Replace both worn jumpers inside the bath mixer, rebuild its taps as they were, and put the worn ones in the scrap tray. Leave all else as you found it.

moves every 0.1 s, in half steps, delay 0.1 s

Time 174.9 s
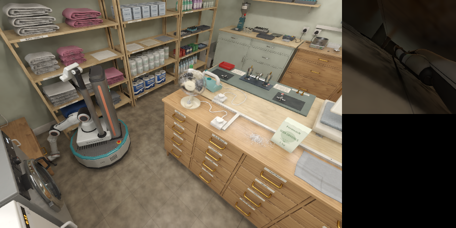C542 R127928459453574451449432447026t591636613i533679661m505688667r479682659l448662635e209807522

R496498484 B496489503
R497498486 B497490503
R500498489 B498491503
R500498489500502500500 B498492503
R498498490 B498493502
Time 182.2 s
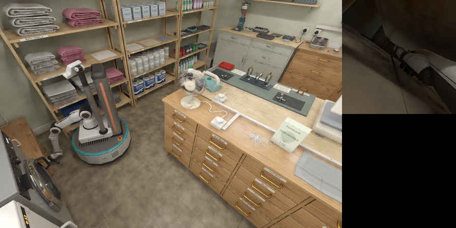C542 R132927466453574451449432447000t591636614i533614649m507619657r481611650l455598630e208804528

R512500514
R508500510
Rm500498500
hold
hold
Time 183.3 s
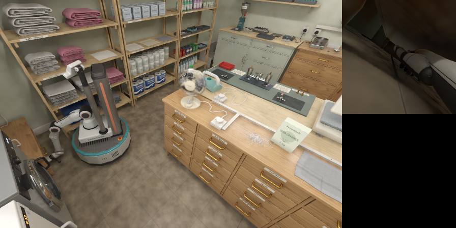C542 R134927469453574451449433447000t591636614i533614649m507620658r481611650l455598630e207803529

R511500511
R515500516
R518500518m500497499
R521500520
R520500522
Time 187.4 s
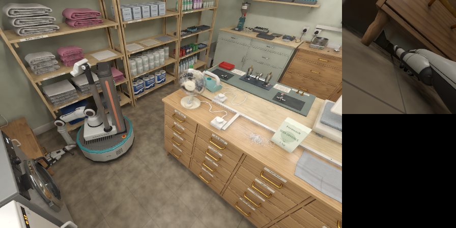C542 R160927494453574451449433447000t591636614i533614649m507620658r481612650l455598630e213798548

hold
hold
B499499500
B498499500
B496498500
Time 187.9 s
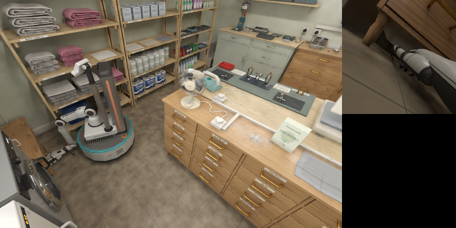C542 R161927495453574451449433447000t591636614i533614649m506620658r481612650l455598630e214798548

B495498500
Rm501498499 B493497500
B492497500
B491497500
B490496500
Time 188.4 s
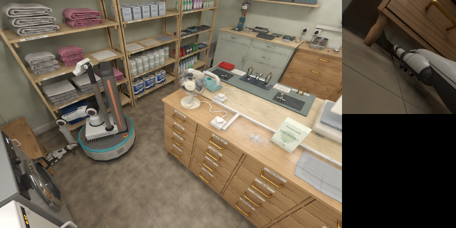C542 R163927497453574451449433447000t591636614i533614649m507619657r481612650l455598630e216798551

Rm500498500 B489495500
B488495500
B488495500
B487495500
Rm500499500 B486495500
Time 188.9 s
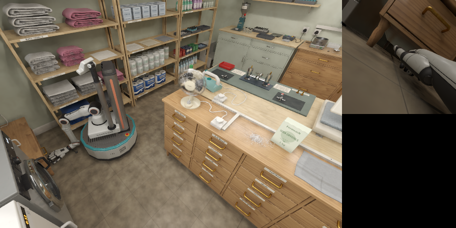C542 R168926501453574451449433447000t591636614i533614649m507619657r481612650l455598630e221798555

B485494500
B485494500
B485494500
B484494500
Rm499498500 B485494500
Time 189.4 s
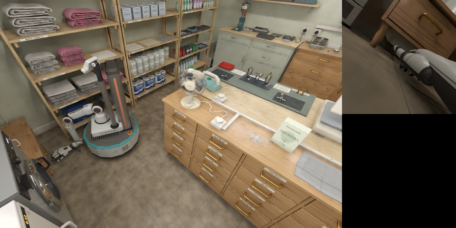C542 R175927507453574451449433447000t591636614i533614649m507620658r481612650l455598630e228798561

B485494500
B485494500
Rm500498500 B485494500
B486495500
B487495500
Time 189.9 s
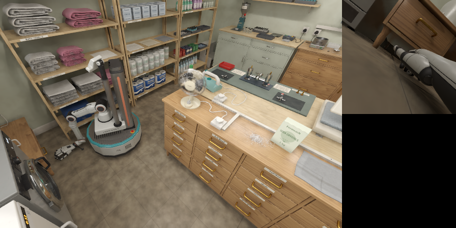C542 R181927513453574451449433447000t591636614i533614649m506620658r481612650l455598630e234798567

Rm501498500 B487495500
B488495500
B489495500
B490496500
B491497500
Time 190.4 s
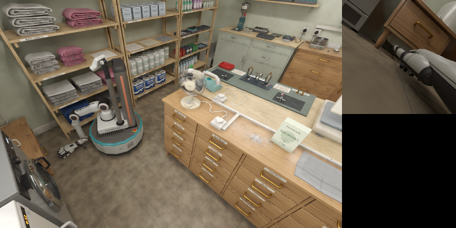C542 R187927518453574451449433447000t591636614i533614649m507620658r481612650l455598630e240798572

Rm500497499 B492497500
B494497500
B495498500
B497499500
B498499500
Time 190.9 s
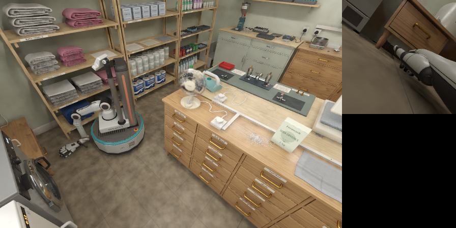C542 R190927521453574451449433447000t591636614i533614649m507619658r481612650l455598630e243798574

hold
hold
Rm499498499
hold
hold
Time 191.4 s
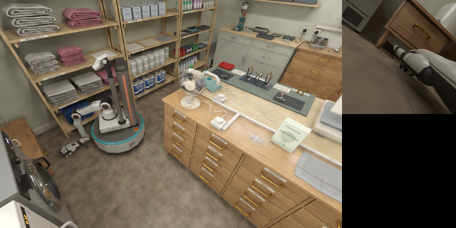C542 R190927521453574451449433447000t591636614i533614649m507619658r481612650l455598630e243798575

R500498500m500498500
hold
R498494501
R497488499
R496470500506496498500m500500501
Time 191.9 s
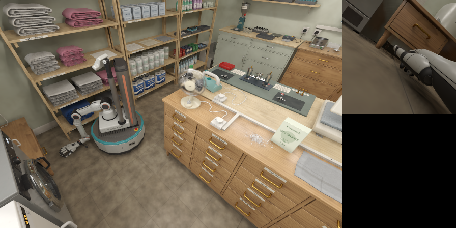C542 R190926521453574451449433447000t591636614i533614649m506618657r481612650l455598630e243798575

R494452500512492493500m500502500
R492446501517488489500
R494452502523484487500
R493462505524484486500
R491470504526482485500
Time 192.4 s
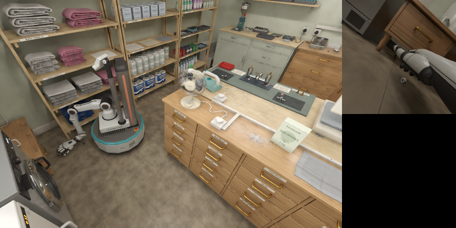C542 R190916522463582458449444435000t591636614i533614649m506619657r481612650l455598630e239779575

R490478502526482483500
R487478501524484484500
R487476499524484486500
R487476499524484486500
R488478496524484484500
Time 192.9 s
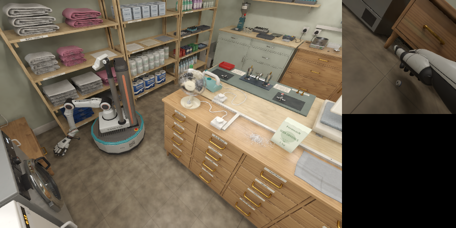C542 R188911523481595474455468416000t591636614i533614649m506619657r481612650l455598630e239761574

R486478497524484486500
R485478495524484486500
R487480494523486487500
R488484496518488491500
R493488499511492495500
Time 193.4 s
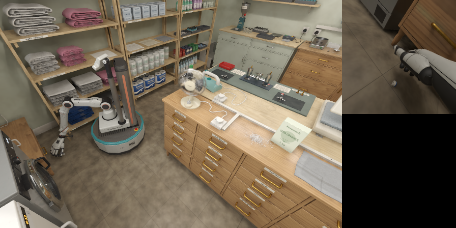C542 R185906523497600495466494406000t591636614i533614649m506619657r481612650l455598630e241753570

R499494498506496498500
hold
hold
R501498502
hold
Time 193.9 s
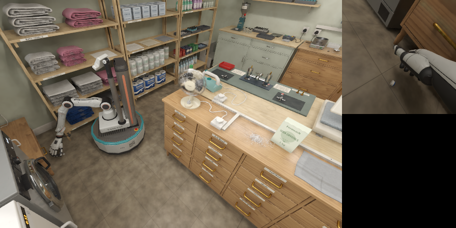C542 R184905523500600500470500405000t591636614i533614649m506619657r481612650l455598630e242752568

hold
Rt503497501i500501502m500499500
Rt515475516i497507514m500488497r501495499l500499499
Rt512432543i494519525m500470487r501475490l502488496
Rt477392559i492533522m501452465r503455469l507472485
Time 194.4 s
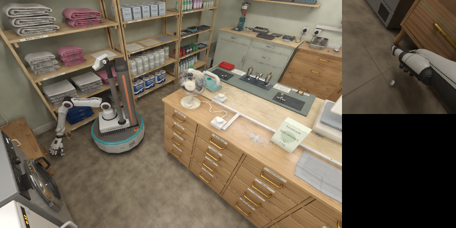C542 R184905523500600500470500405000t600623623i531620659m506612656r481609649l455597629e242752568

Rt423382547i491529510m502456456r504455454l511463468
Rt426414522i494511502m502475465r504473461l508470464
Rl509486472
Rt485481495m501498493r500499491l507497487
Rt490492497r500498493l503500494
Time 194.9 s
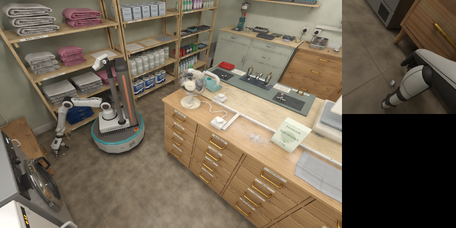C542 R184905523500600500470500405094t530490677i521648676m509563608r486559600l467555588e242752568

Rt492505500i500496501m500499498
R500500500t495514501i500490501
R500502500499502498500t498517501i500487501
R500502500t500513500i500490499
R498502501t500512500i500490500
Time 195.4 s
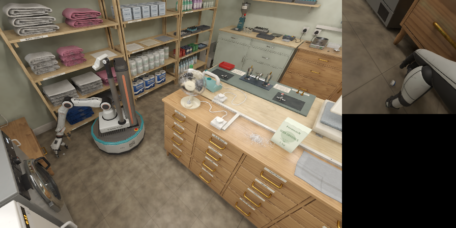C542 R184905523501600500469500405076t521501677i521634678m509562605r486557594l469556585e241752568

Rt500513500i500488500
R500502500t500514500i500487500
R500504500499500498500t500511499i500489500
R500504500499502498500t500509494i500488494
R498504501t500509488i500488487
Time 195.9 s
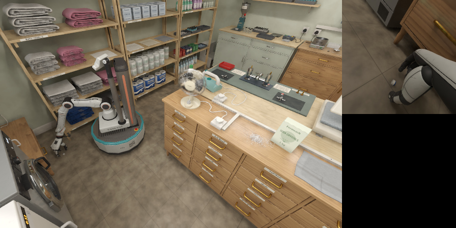C542 R184907523502600500469500405048t521520676i521617678m509562605r486557594l469556585e241754568

R497504499499502498500t501508485i502488481
R498504501t500503491i502489484
R498504501t502505489i502491491
R498506501499502498500t502509493i501497497
R500506500t501506494i500497500
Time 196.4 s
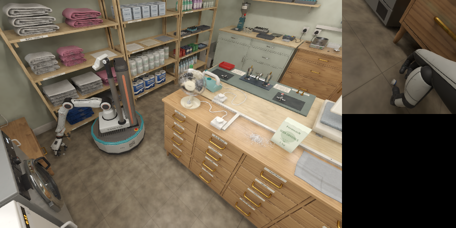C542 R183908523503600499467500406028t523531658i524597656m509562605r486557594l469556585e241756569

R500504500
R497504499499502498500i500498500
R497504499
R498506501t500503500
R498504501497500499500i500498499m500500499
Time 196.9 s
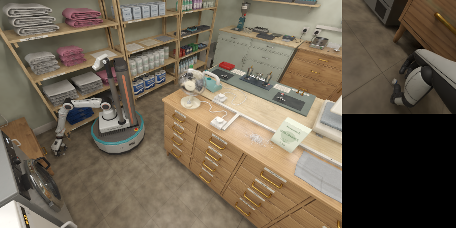C542 R183910523505600499466501406022t523535654i524596656m509562605r486557594l469556585e240758569

R500504500497502499500i500499500m500500501
R500502500
R500502500i500501500m500500501
R498502501499500498500
hold
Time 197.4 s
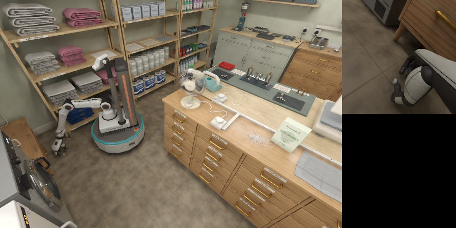C542 R183912523506600498465500406019t524538654i524595656m509562606r486557594l469556585e240760569

R498500501
R500500500
hold
hold
R500502500
R500506500
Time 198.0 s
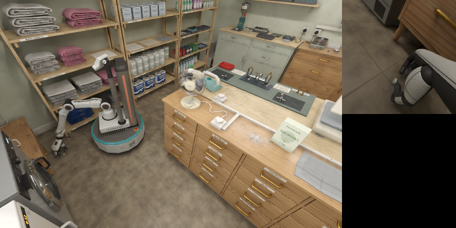C542 R182912523506600497465500406019t523538654i524596656m509562606r486557594l469556585e240761569

R502510499
R500514500
R500514500
R500514500
R500512500
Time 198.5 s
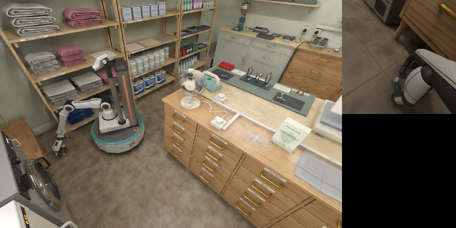C542 R183915523507600497465500406019t523538654i524596656m509562606r486557594l469556585e240764569

R500510500
R500506500
R500506500
R500504500
R500502500
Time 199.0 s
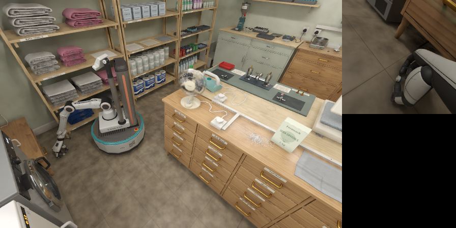C542 R183919523506600497465500406019t523538654i524596656m509562606r486557594l469556585e240767569

hold
R500498500
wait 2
Rt501505500i500496500
hold
Ri501496500
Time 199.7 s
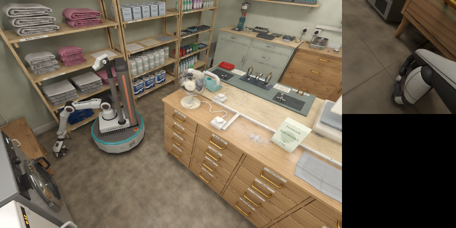C542 R183919523506600497465500406016t524540654i524594656m509562606r486557594l469556585e240768569

Ri500495500
Rt500501500i500495500
Rt500501500i500495500
Rt500502500i501495500
Rt500503500i501495500
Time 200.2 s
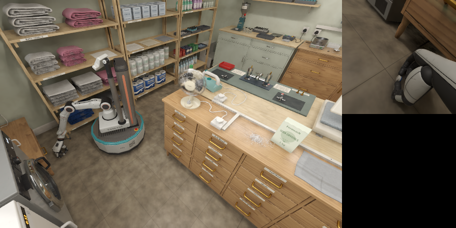C542 R183919523506600497465500406010t524544654i525588656m509561606r486557594l469556585e240768569

Rt500503500i501495500
Rt500504500i500495500
Rt500500499i500499499
Rt500502498i500497498m500500497r500501497l501500498
Rt501505497i501495496m500499495r500500496l501501496
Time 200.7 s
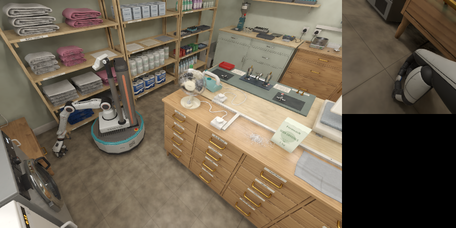C542 R183919523506600497465500406006t524546655i525584657m509561606r486557594l469556585e240768569

Rr500500496
Rt501507499i501494498m500500495r500500496l501501496
Rm500500495r500500496l501501497
Rr500501496l501501497
Rt500506498m500500496r500501496l500501497
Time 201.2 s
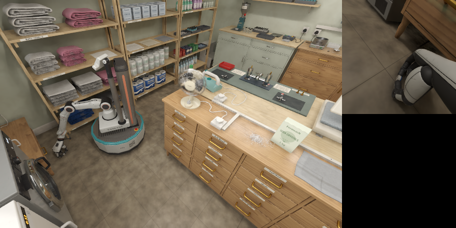C542 R183919523506600497465500406004t525547654i526583656m509561597r486557587l470557579e240768569

Ri501493497m500500496r500501496l500501497
hold
Rm500501496r500501496l500501497
R500496500
R500490500
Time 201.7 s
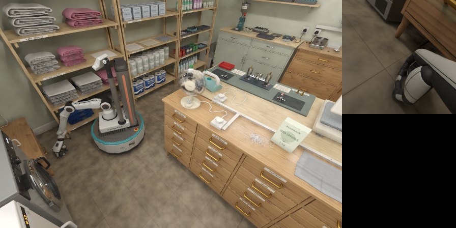C542 R183919523506600497465500406004t524547654i525583657m509562592r486558582l469559574e240768569

R504476500500502500500m500502498r499502498l500501499
R509460501501504502500
R517450500501504502500
R529448501503508503500
R537450500503510503500
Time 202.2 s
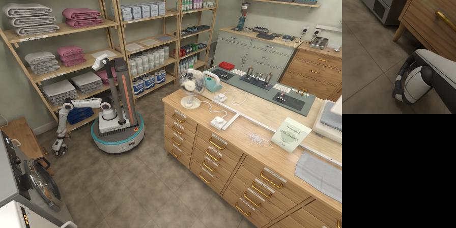C542 R185910523505600498462499408005t524547654i525583657m509564589r486560580l469560573e240758569

R541450501502510504500
R539454501502510504500
R537460500503510503500
R528470500503506503500
R518482501503504501500
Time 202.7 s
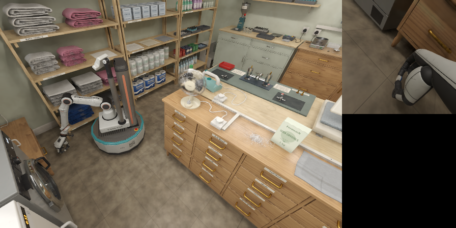C542 R195898524500600500453500412005t524547654i525583657m509564589r486560579l469560573e246740566

hold
hold
hold
B498500501
B491499505
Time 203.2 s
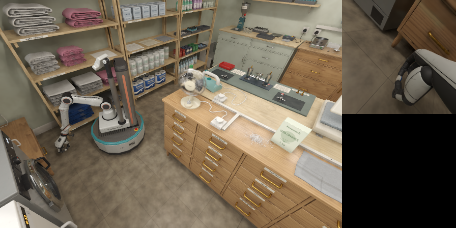C542 R197897524500600501452500412005t524547654i525583657m509564589r486560579l469560573e247737566

B482498510
B472496516
B464495520
B456494525
B449492529
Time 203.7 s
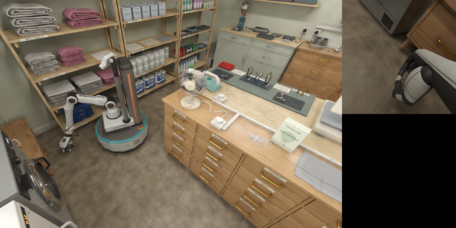C542 R213897523500600501457501410005t524547654i525583657m509564589r486560579l469560573e258737567

B443491533
B440491535
B436490537
B434490538
R500498500498500501500 B434490538
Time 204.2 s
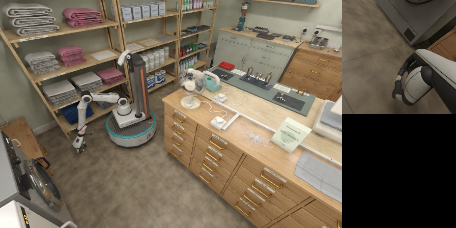C542 R252897524500600501469501405005t524547654i525583657m509564589r486560579l469560573e290737573

B433490539
B436490537
B438490536
B443491532
B449492529
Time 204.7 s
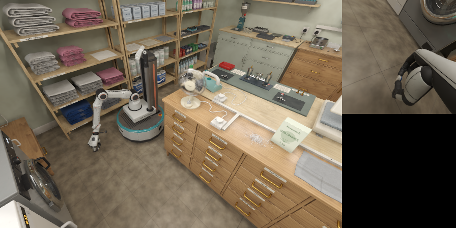C542 R293897530500600500483500402005t524547654i525583657m509564589r486560579l469560573e324737585

B456494526
B464495522
B472496516
B481497510
B491499505
